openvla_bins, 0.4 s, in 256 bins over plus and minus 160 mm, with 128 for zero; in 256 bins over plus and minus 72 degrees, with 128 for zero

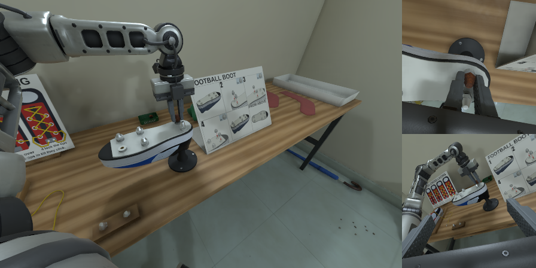R 280 24 112, -75 -27 60, 65 -13 75, 110. L -78 -56 452, 0 78 62, 90 -27 34, 16. Base. Camera 428, 0 -78 -62

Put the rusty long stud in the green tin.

128 128 128 128 128 128 255 128 128 127 128 68 80 0 128 128 128
